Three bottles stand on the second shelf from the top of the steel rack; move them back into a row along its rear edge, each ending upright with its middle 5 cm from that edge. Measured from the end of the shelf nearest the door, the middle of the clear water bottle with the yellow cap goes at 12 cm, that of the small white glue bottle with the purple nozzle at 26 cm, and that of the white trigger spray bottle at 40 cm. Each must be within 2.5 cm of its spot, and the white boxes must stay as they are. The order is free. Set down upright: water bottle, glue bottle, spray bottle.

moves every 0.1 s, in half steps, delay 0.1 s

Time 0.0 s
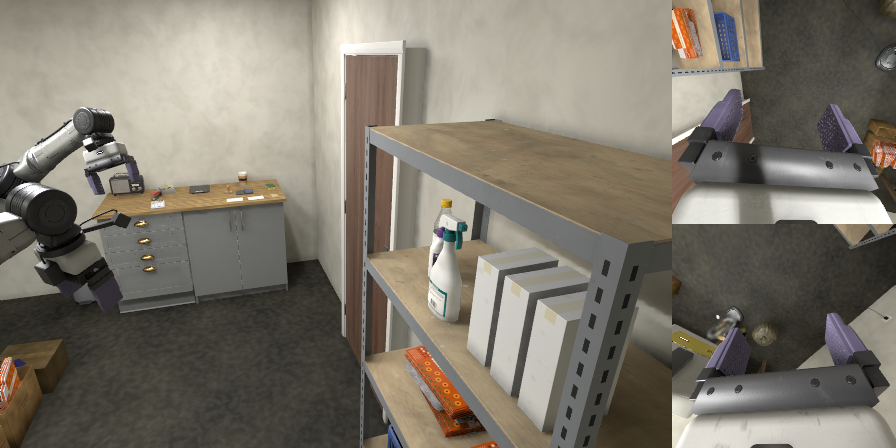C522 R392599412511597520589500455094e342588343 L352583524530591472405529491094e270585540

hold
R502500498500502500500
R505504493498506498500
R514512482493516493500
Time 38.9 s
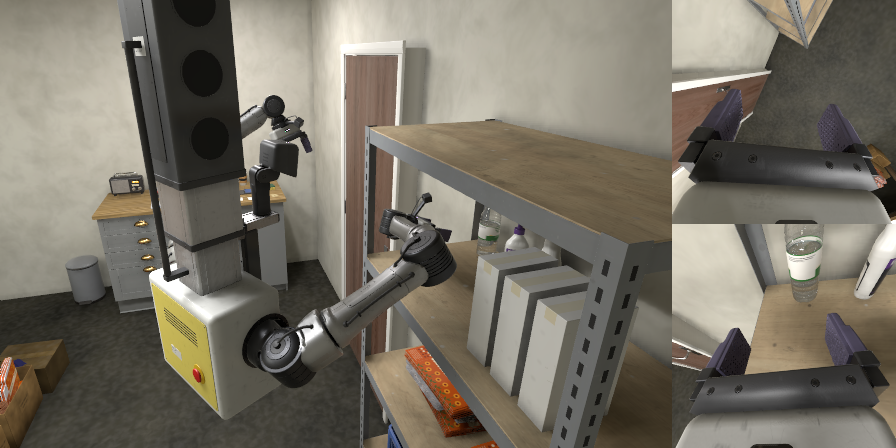C522 R581632566586530541543500410094e551607466 L465583610540591490421529447094e385585584

hold
hold
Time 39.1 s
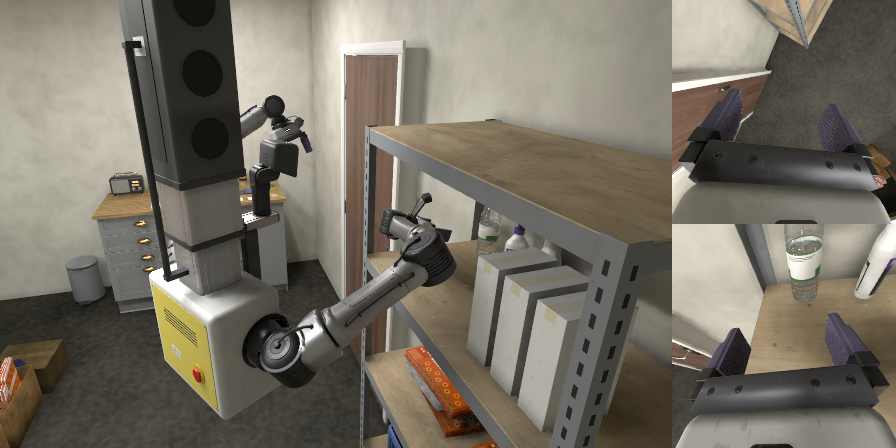C522 R581632566586531541543500410094e551607466 L465583610540591490421529447094e385585584

hold
hold
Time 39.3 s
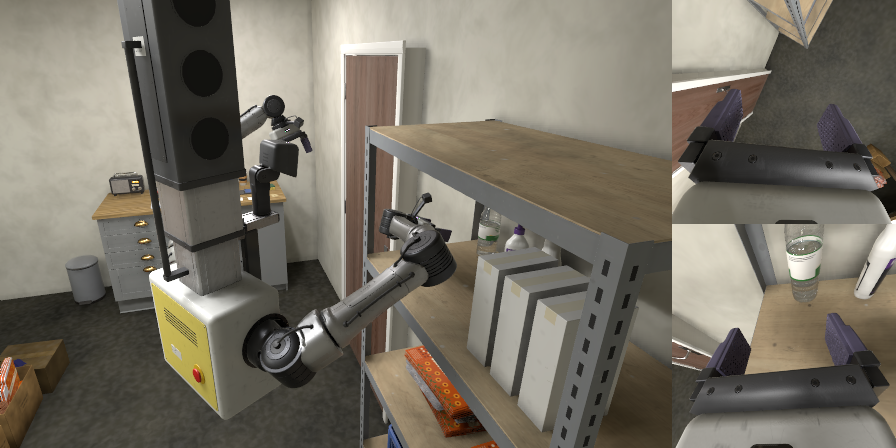C522 R581632566586531541543500410094e551607466 L465583610540591490421529447094e385585584

hold
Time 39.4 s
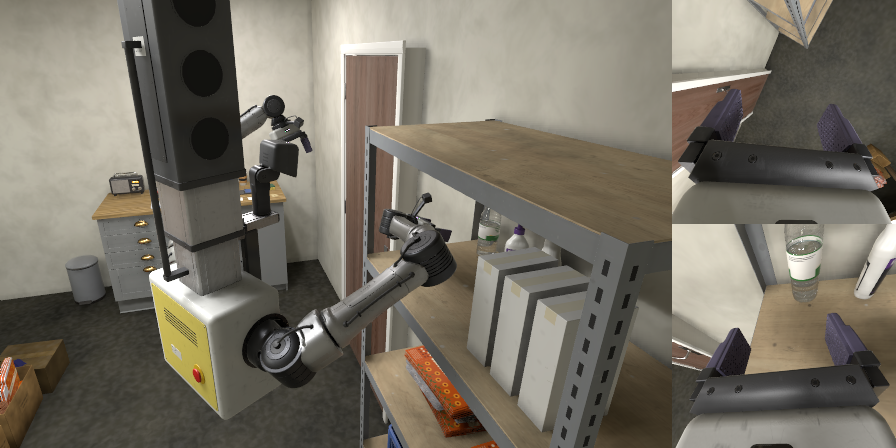C522 R581632566586531541543500410094e551607466 L465583610540591490421529447094e385585584

hold
hold
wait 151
done
